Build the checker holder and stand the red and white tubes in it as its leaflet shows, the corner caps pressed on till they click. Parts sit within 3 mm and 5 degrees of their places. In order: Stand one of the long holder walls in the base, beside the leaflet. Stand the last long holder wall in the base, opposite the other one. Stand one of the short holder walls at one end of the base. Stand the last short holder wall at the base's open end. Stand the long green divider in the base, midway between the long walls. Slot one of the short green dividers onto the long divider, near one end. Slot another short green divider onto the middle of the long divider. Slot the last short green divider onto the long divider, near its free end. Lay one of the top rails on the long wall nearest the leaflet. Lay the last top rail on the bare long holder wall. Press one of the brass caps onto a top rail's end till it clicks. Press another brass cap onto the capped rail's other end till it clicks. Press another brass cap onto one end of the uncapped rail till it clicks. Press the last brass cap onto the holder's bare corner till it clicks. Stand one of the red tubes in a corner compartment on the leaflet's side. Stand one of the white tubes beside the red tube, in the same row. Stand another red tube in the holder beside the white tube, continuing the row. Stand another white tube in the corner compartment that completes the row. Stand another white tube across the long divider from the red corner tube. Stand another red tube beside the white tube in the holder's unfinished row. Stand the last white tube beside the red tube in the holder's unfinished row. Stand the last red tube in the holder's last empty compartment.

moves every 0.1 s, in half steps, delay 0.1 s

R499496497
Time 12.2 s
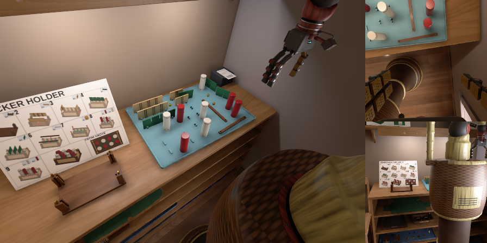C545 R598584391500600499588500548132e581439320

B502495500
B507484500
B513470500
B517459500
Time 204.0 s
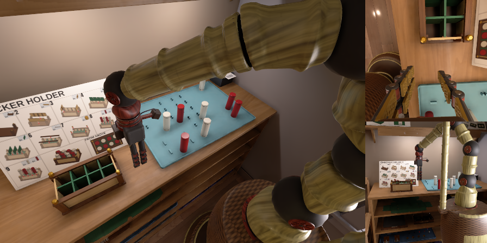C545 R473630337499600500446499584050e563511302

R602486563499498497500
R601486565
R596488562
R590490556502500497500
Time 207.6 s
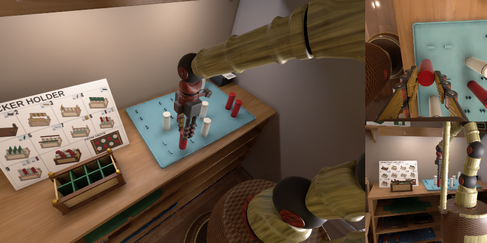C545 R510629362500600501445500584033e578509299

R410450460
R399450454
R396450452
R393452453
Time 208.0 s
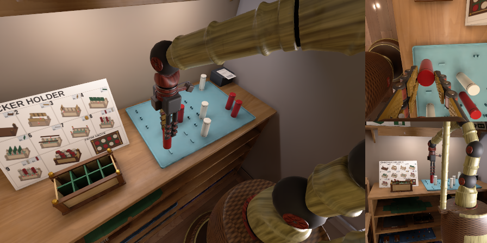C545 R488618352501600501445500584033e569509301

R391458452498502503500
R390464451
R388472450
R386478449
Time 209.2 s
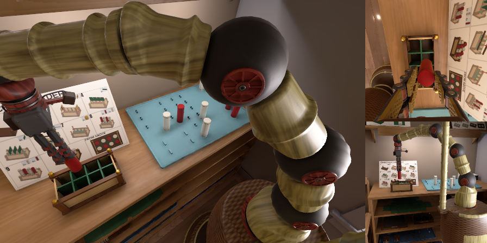C545 R417611321501600500446500584033e520527303

R465516484
R485514494
R498506499
hold
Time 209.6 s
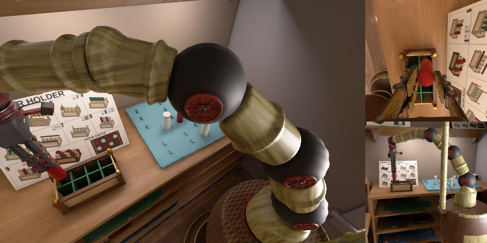C545 R408616317500600500446500584033e512534302

hold
hold
R503508499498500499500
R503522499
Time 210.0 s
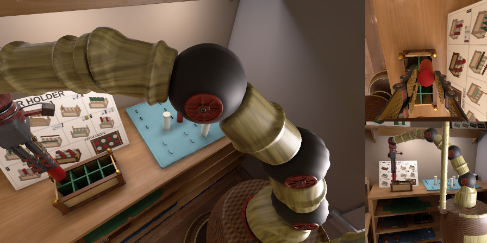C545 R407616317500600500446500584033e512534302

R503540499
R503550499
R503554499
R503552499
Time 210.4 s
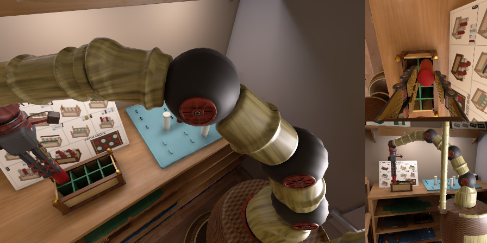C545 R407626317501600499446501584033e510537303

R505540499
R505522499
R503506499
R503498499
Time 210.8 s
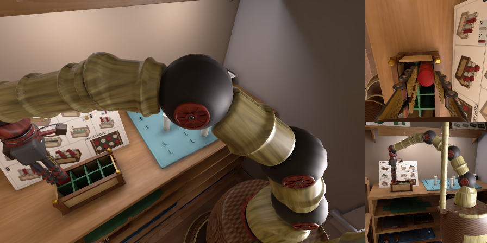C545 R408635317501600499446501584033e509538303

hold
hold
R503498499
R504502498500500500510
R504502498500500500509
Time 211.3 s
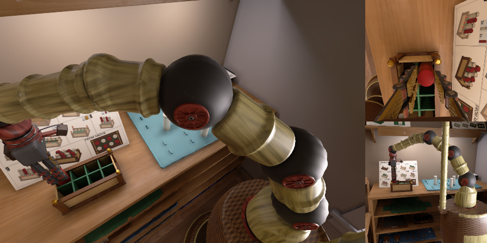C545 R408636317501600499446501584033e509538303

hold
hold
hold
hold
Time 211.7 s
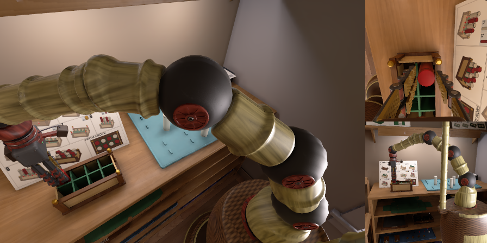C545 R408636317501600499446501584043e509538303

R503494499
R503480499
R504466500500500500508
R510462506
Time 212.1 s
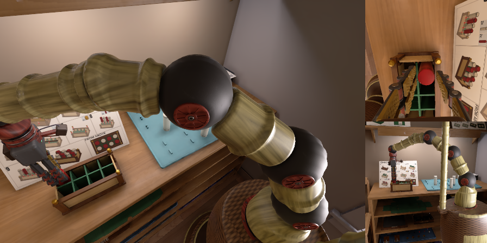C545 R408632317501600499446501584043e510537303

R520468514
R539476532
R559482549
R577488567
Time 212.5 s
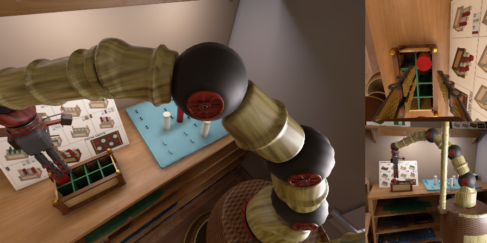C545 R415628324501600499446501584050e516532305

R587490577
R594494581
R595496582
R595496582
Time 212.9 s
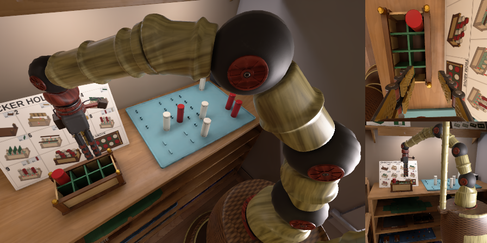C545 R434627342500600499446501584051e530524310

R595494582
R593494583
R593496583
R595496582503500499500
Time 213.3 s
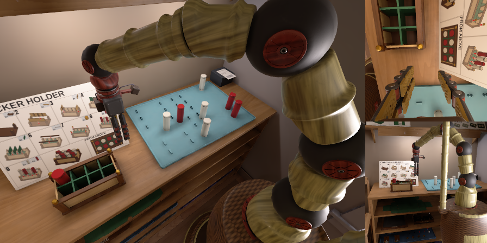C545 R452627358500600499446501584051e539520314

R595496582
R595494582
R593494583
R587496580
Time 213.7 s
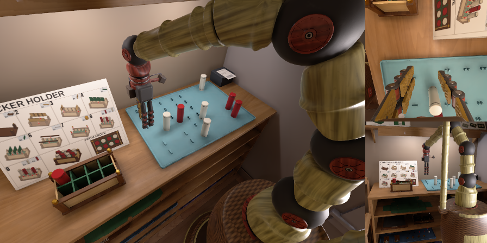C545 R474626378499600499446500584051e552517319

R581498571
R567502559
R553502548
R534504529
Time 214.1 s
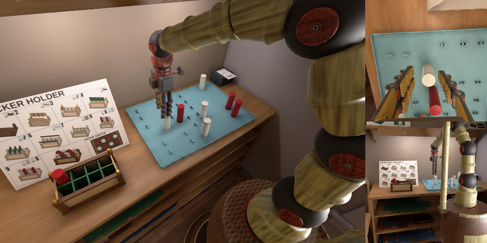C545 R489627392499600499446501584051e557516322

R519508516
R509504505
hold
R503496499
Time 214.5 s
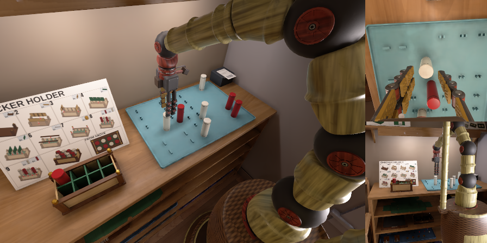C545 R491628394500600500446500584051e557516323

hold
R503498499
R501508498
R501520498500498500500
R501530498
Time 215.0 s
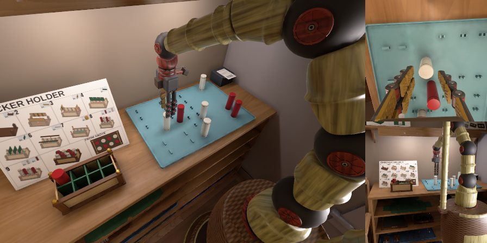C545 R491631394500600500446500584051e556517324

R501532498
R503524499
R503514499500500500460
R504504498500500500460
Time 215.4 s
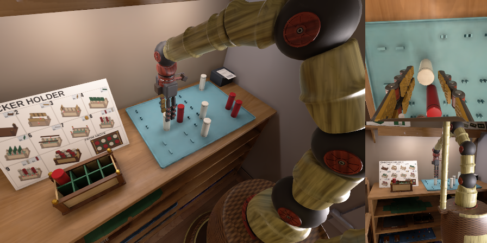C545 R491637394501600499445501584051e555519326

R504498498500500500460
R503496499
hold
R503498499502500501460
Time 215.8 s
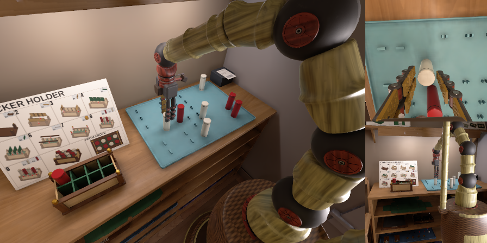C545 R491637394501600499445501584036e555519326

R503496499502500501464
hold
hold
hold
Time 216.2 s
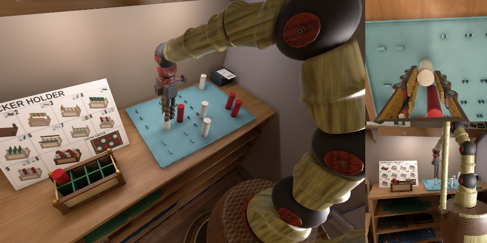C545 R491637394500600500445500584034e555519326

R503494499
R503480499
R501464498
R494458490
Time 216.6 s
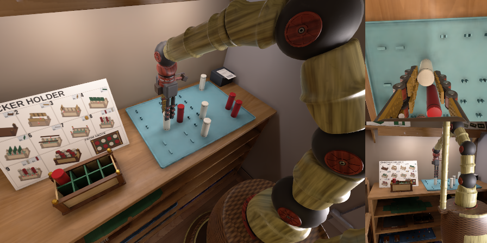C545 R491635394500600500445500584033e555518325

R482460480
R461460460
R441460442
R426460425
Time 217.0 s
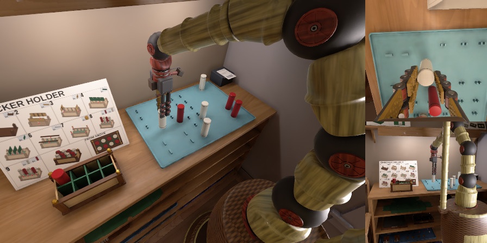C545 R482626386501600500445500584033e555516320

R416458418
R414460414497502501500
R413462416
R413462416
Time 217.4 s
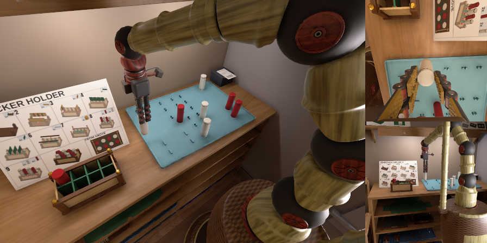C545 R463618367501600500446500584033e549516315

R411462415
R412464413
R412464413
R411470412
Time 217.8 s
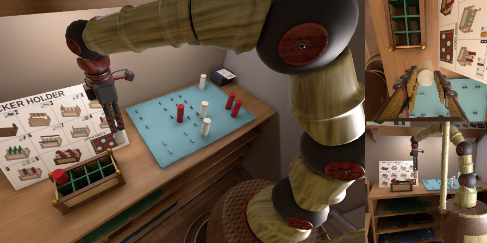C545 R444611348502600500446501584033e539518310

R409478414
R415494417
R422506423
R439520438
